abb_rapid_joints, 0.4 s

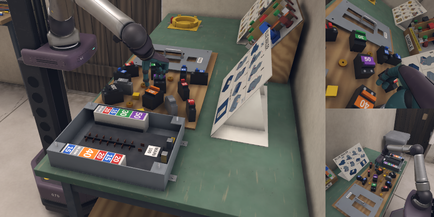R joints 50 47 27 70 18 74 -105, 552 -206 124, 0 0 -100, 34 94 0, 57, tips 15 11 124, 24 83 125, 6 84 125, -10 40 66, -21 39 60. Torso joints 670. Base. Camera 850 -1158 672, -22 80 -56, 96 27 1
MoveAbsJ [49.8,47.1,27.3,69.9,17.6,73.8,-105.4], vmax, fine, tool0;
g_MoveTo 57.3;
Set_thumb [15.2,10.9,124.2];
Set_index [23.6,82.8,125.4];
Set_middle [6.0,83.6,124.9];
Set_ring [-10.1,40.1,66.2];
Set_little [-21.4,39.1,59.9];
Set_torso [669.5];
Set_base [0.0,0.0,0.0];

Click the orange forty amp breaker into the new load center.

MoveAbsJ [49.9,49.7,27.1,73.0,17.0,68.8,-108.2], vmax, fine, tool0;
g_MoveTo 57.8;
Set_thumb [15.3,10.5,124.3];
Set_index [23.6,83.0,125.4];
Set_middle [6.0,83.8,125.0];
Set_ring [-10.1,40.2,65.8];
Set_little [-21.3,39.1,59.5];
Set_base [-0.1,0.1,0.0];
